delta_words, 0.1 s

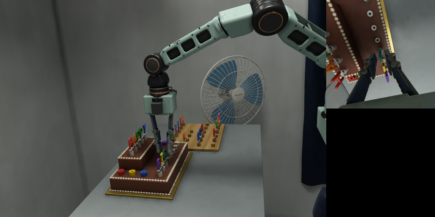R -31 410 995, 0 100 0, 96 0 -27, 24. Base. Camera 539, -2 27 96, 100 8 0

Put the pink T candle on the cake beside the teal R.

R right 13 up 39 away 22 B500500500
